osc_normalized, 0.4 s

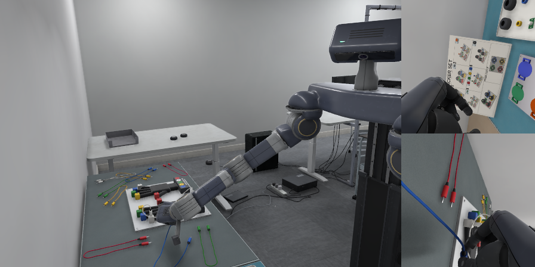R 570 -335 836, -40 -58 -71, 81 -58 1, 0, tips 14 37 125, 16 59 127, 6 44 65, -10 41 57, -22 41 52. L 320 446 1076, 20 61 -77, -95 31 0, 12, tips 15 -28 124, 15 -66 126, 7 -43 74, -10 -40 66, -21 -39 60. Base. Camera 775 659 1451, -31 -92 -25, -94 33 -4

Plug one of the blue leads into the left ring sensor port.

[0.110, -0.239, 0.238, 0.355, -0.276, -0.072, 1.00, 0.000, -0.016, 0.007, -0.009, 0.027, 0.007, 0.000, 0.007, -0.010, -0.006, 0.013, -0.006, -0.002, 0.006, -0.006, -0.001, -0.002, 0.001, 0.000, 0.000, 0.000, 0.75, 0.000, 0.000, 0.000, 0.000, 0.000, 0.000, 0.000, 0.000, 0.000, 0.000, 0.000, 0.000, 0.000, 0.000, 0.000, 0.000, 0.000, 0.000]
